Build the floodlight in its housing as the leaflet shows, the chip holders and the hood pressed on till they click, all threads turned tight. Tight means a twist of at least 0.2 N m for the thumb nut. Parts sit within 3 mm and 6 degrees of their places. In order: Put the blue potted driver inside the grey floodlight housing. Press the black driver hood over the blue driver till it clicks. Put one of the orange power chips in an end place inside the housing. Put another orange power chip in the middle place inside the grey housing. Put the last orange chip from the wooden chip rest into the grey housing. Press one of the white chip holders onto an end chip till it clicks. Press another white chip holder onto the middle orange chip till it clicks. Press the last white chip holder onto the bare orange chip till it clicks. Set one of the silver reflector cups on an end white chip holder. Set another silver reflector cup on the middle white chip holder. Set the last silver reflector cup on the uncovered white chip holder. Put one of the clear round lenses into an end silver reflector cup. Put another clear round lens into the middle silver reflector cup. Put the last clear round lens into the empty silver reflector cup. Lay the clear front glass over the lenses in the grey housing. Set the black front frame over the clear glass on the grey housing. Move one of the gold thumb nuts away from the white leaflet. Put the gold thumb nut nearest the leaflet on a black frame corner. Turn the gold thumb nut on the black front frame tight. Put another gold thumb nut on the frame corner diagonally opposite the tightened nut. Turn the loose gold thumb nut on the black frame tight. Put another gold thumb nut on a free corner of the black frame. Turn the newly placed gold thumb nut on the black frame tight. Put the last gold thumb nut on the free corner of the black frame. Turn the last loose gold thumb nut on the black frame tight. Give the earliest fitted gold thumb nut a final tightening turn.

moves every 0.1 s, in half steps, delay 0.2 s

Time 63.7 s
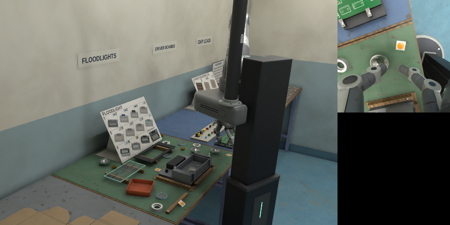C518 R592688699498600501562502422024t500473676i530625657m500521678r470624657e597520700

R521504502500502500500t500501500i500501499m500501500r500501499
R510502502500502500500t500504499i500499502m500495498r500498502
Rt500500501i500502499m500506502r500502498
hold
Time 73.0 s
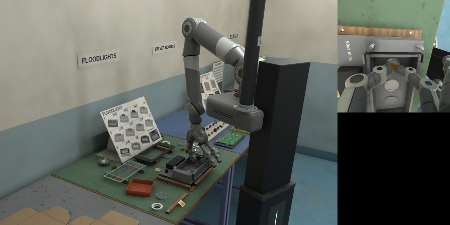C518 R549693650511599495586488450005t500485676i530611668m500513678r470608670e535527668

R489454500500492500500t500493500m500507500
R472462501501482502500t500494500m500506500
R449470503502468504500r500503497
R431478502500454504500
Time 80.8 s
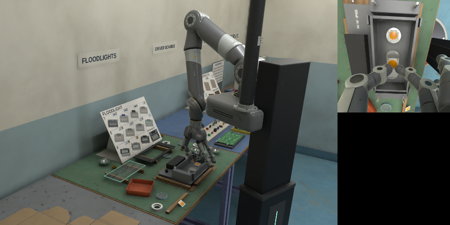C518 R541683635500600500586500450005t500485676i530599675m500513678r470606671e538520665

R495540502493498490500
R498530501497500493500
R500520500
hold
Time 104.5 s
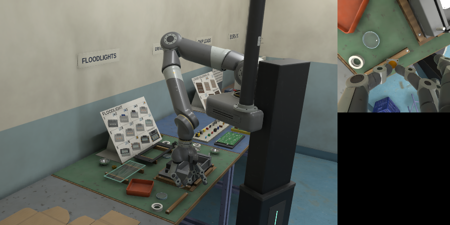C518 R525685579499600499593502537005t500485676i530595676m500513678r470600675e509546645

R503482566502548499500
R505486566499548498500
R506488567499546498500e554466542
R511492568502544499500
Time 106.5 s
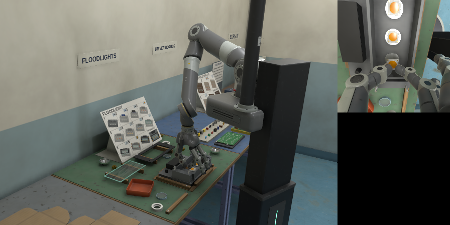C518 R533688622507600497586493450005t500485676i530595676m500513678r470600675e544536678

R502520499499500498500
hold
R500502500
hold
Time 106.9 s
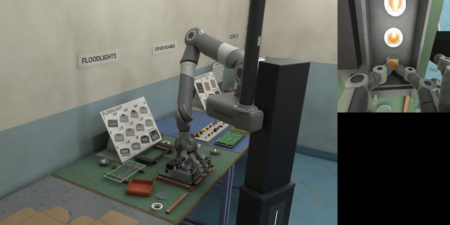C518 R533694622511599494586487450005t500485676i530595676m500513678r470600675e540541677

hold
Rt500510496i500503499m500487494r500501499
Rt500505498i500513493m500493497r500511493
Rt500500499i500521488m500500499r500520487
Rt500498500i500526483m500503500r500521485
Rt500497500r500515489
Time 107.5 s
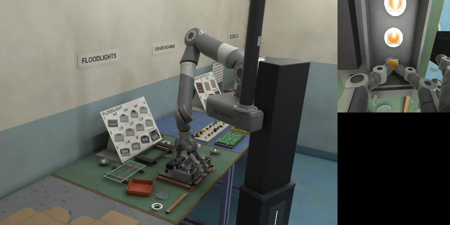C518 R533694622511599494586488450005t500485676i530601673m500513678r470604672e540542677

Rt500497500i500511491r500509493
R500496500t500497500
R498486501
R500472500t500499500i500503497
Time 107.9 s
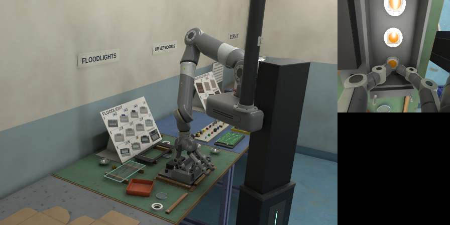C518 R533694622511599494586488450009t500483676i530623658m500515678r470624658e540542677

R500456500r500502498
R496448491500498500500t500492500m500508500
R488446479501494502500t500489500m500512500e498448477
R478456455502490504500
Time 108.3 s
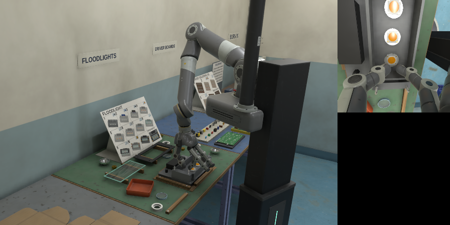C518 R532686622511599494586488450011t500481676i530622659m500516678r470623659e541535676

R464468429502486504500
R454482411501482502500
R449494405501480502500e426514437
R449504407502478504500t500499500e428526438
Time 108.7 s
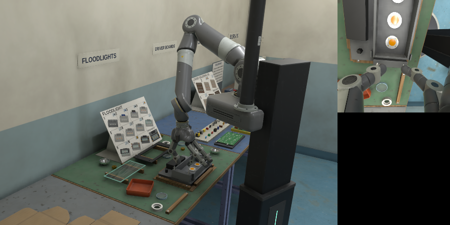C518 R527677610509600496590491458032t500471676i530622659m500527678r470623659e535526668

R452508408500478504500e431528434
R451512406500478504500e434530431
R449516407500478504500e440534428
R450520408500478504500e446538428
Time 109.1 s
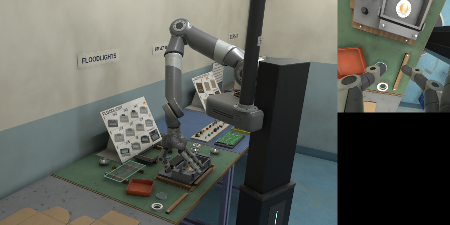C518 R515678589507600498596493473034t500470676i530622659m500527678r470623659e519531653

R452524412500478504500e451540430
R457524418500480504500e459540433
R465522432500482504500e469534446
R475518450500486504500e479526457
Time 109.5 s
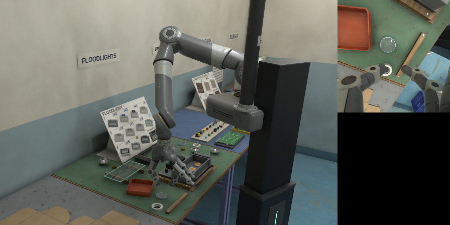C518 R505683569505600500599495490034t500470676i530622659m500527678r470623659e507539637

R483514468499490507500e487518471
R490508483e493510485
R495502494499498503500e498504496
hold
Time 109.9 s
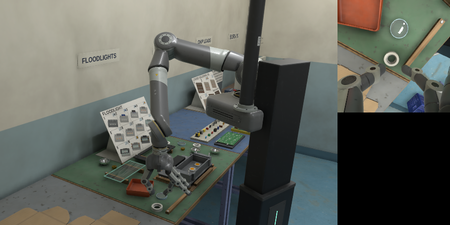C518 R500687559501600500600499500034t500470676i530622659m500527678r470623659e502545626

hold
hold
R500514500
R500530500
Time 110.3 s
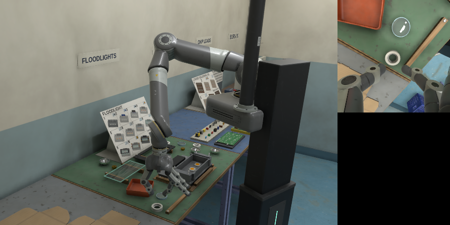C518 R499687559501600500600499500034t500470676i530622659m500527678r470623659e501545626

R501538502
R500540500
R500536500
R503528501e497528503
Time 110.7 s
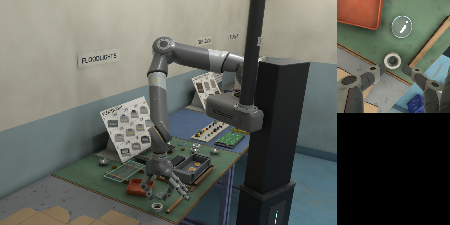C518 R499694559501600500600499500034t500470676i530622659m500527678r470623659e500550625

R500520500
R500514500
R502508499
hold
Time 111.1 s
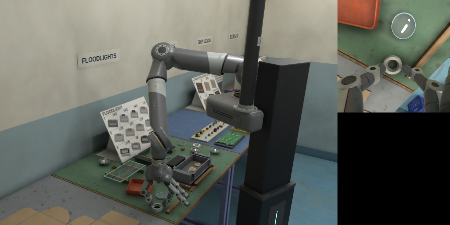C518 R499700559501600500600499500034t500470676i530622659m500527678r470623659e499556624

hold
Rt500505500i500502498m500495500r500502498
hold
Rt500505500m500495500
Rt500505500m500494500
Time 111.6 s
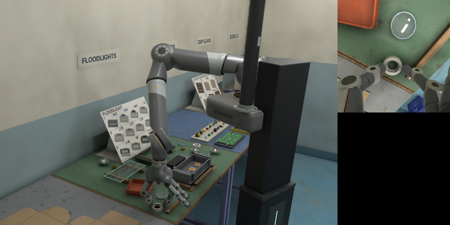C518 R499700559500600500600500500033t500471676i530622659m500527678r470623659e499557624

Rt500505500m500494500
Rt500505500m500494500
Rt500503499m500495498r500502498
Rt500507497i500500499m500488495r500499500
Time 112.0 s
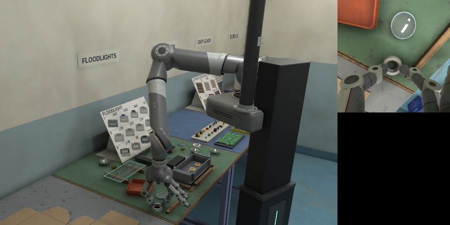C518 R499700559500600500600500500023t500476676i530621660m500522679r470622659e499557624

Rt500512495i500496503m500482492r500495504
Ri500493506m500481492r500493506
Ri500494505r500494505
Ri500495503r500495503
Ri500496503r500495503
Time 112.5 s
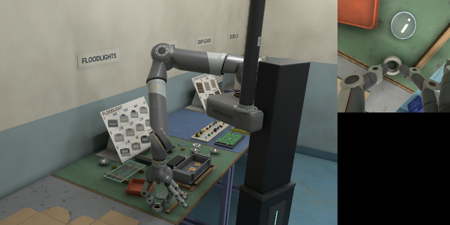C518 R499700559500600500600500500023t500476676i530615666m500522679r470615665e499557624

hold
hold
R500488500i500500499r500504498
R499474503
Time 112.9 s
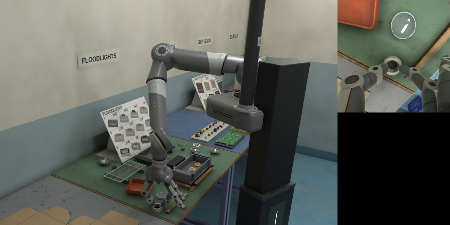C518 R499700559500600500600500500023t500476676i530608671m500522679r470604673e499557624

R500466515
R502464534i500494503
R509458555i500492505r500499500
R519450572e536448570
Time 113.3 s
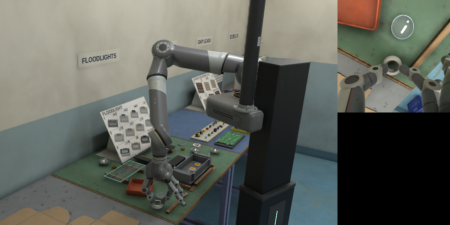C518 R499696560500600500600500500023t500476676i530607670m500522679r470607671e500552625

R529448584500498500500i500494503r500498501e545442576
R536450591i500497501r500495503e554436577
R540454594
R542456595i500498501
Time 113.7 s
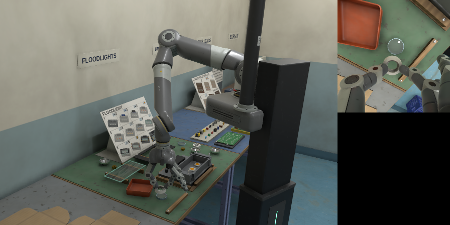C518 R503685575500600500600500501023t500476676i530599675m500522679r470606671e507540639

R545460596500498500500e575442565
R549466594e581448564
R551472595e583452557
R554476596e586454549
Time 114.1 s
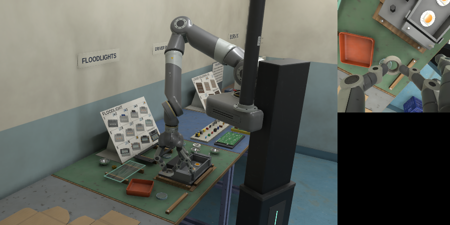C518 R512675596500600500600500502023t500476676i530597676m500522679r470602674e522527654

R556482596501498497500e588460544
R560490596
R562500595
R565508591
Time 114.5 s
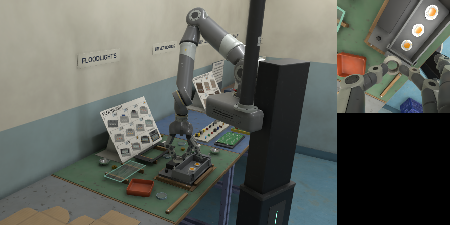C518 R524670617500600499600500503023t500476676i530596676m500522679r470601674e542517666

R567520586500498500500e581504543
R566530580e578520546
R558534566
R547532551
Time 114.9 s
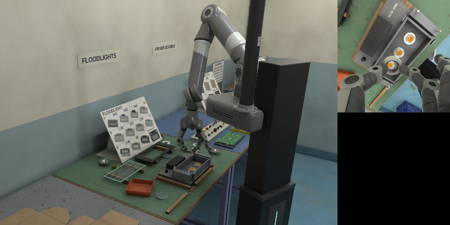C518 R538672637500600499600500504023t500476676i530596676m500522679r470601674e561514675

R534526531502500499500
R520518520
R509510509
hold
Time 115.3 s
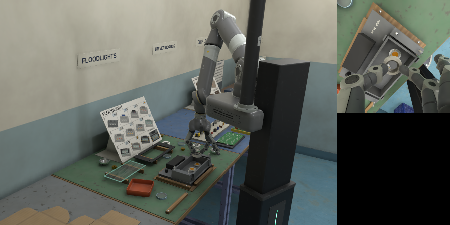C518 R549678649500600499600500504023t500476676i530596676m500522679r470601674e572519682

R500500500
hold
R500502500
R497518499500500496500
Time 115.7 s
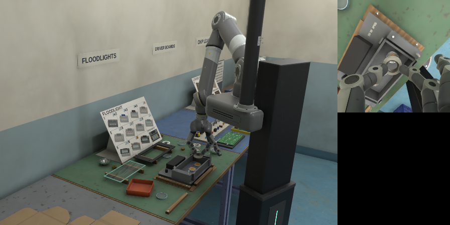C518 R550680650500600499600500504023t500476676i530596676m500522679r470601674e573520683

R493534499502498490500
R491544500501498488500
R494544501500500489500
R500534500
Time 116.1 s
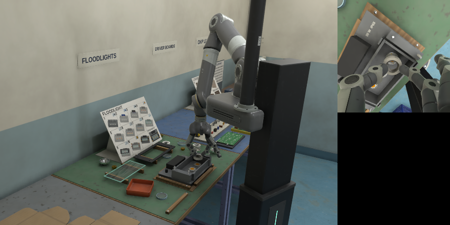C518 R549684650504600500600496505023t500476676i530596676m500522679r470601674e568524684

R500520500
R503510501
R504504500
R504502500502500504500
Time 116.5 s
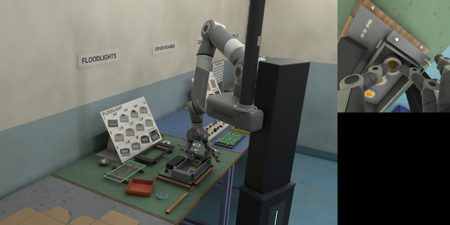C518 R549691650508600500600492505023t500476676i530596676m500522679r470601674e561531685

R502502499501500506500
R503504501499500507500
R502504499499500507500
hold
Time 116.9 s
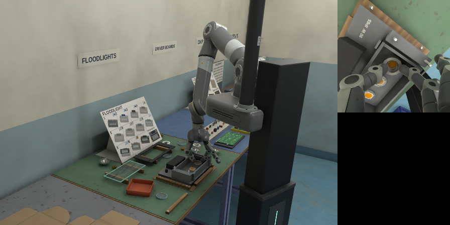C518 R549692650506600500600494505023t500475676i530596676m500522679r470601674e564533687

hold
hold
R498504501500492500500
R498506501500488500500
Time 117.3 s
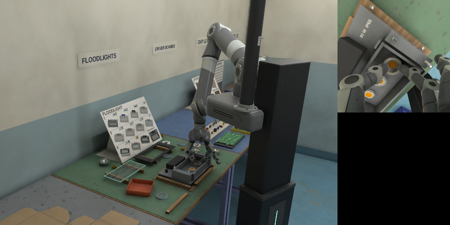C518 R549692650503600500600497505023t500476676i530596676m500522679r470601674e569534688

R502508499499504498500
R504508498501522497500e517518510
R503512501500512500500e512522508
R503516501500494500500e495516504
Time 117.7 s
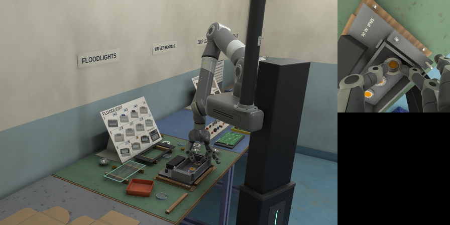C518 R549692650503600500600497507023t500476676i530596676m500523679r470601674e568534688

R501522502e494524505
R501526502e497530508
R503530501e498532510
R503532501e500534511
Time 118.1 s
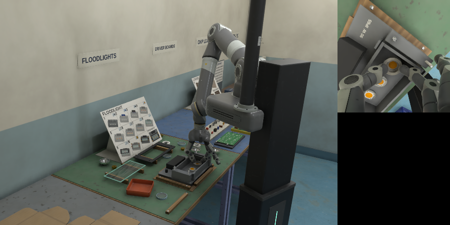C518 R549693650503600500600497504023t500476675i530596676m500523678r470601674e569535689

Re505538511
R503530501
R503522501
R503514501
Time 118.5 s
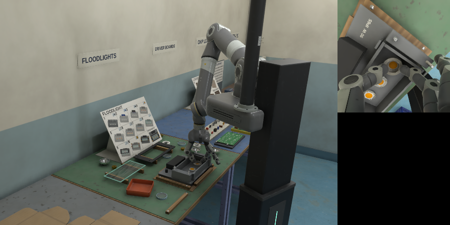C518 R549693650503600500600497504024t500476675i530596676m500523678r470601674e568535688

R503506501
R503500501
R503496501
R501494502
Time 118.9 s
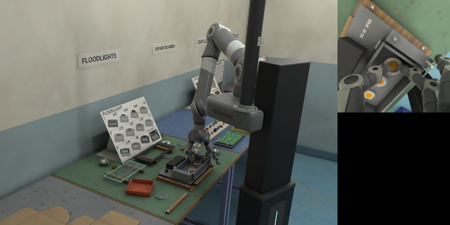C518 R549693650503600500600497504024t500476675i530596676m500523678r470601674e568535688

hold
hold
R500500500
hold
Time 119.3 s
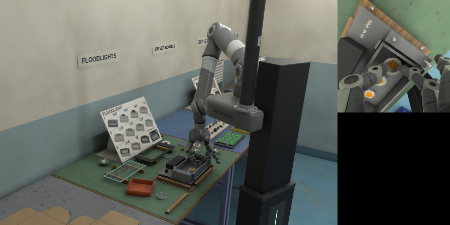C518 R549692650503600500600497504023t500475676i530596676m500522678r470601674e569534688

R502500499500496500500
R500506500500486500500
R496510502500480500500
R500508500500510500500e510514507
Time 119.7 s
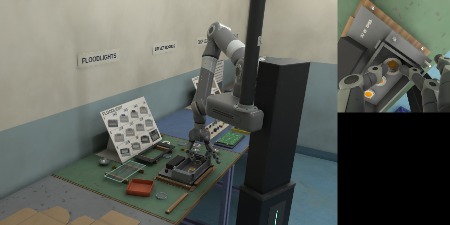C518 R550692650503600500600497507023t500475676i530596676m500522678r470601674e568534688

R504508500500538500500e536520517
R504512500498520501500e520520511
R500516500500490500500e493516503
R500522500500486500500e494522505
